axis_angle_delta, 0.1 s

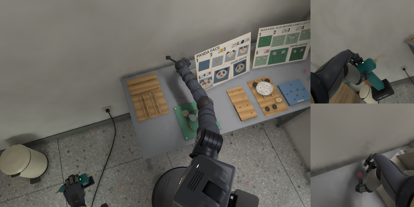R 358 -820 26, 13 -3 -99, -20 -98 0, 27, tips 16 18 107, 16 77 108, 6 43 74, -10 40 66, -22 39 60. L 579 135 312, 42 -38 -83, -62 55 -56, 35, tips 16 -24 124, 20 -74 126, 4 -75 125, -12 -74 122, -27 -70 109. Base. Camera 197 81 1440, 15 -37 -92, -94 -35 -1

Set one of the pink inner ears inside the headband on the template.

right position: -0.1 0.0 -0.9; gripper: 2.5; thumb: 0.0 0.3 0.0; index: 0.0 -0.3 0.0; middle: 0.0 0.0 0.0; ring: 0.0 0.0 -0.1; little: 0.0 0.0 0.0
left position: -0.1 0.0 0.1; rotation: 0.22 -0.97 0.04 0.1; gripper: 2.0; thumb: 0.0 -4.0 -1.7; index: -0.1 2.5 -0.8; middle: 0.0 1.0 -0.3; ring: 0.1 0.6 -0.1; little: 0.0 -0.1 0.0
base: 0.0 0.0 0.0
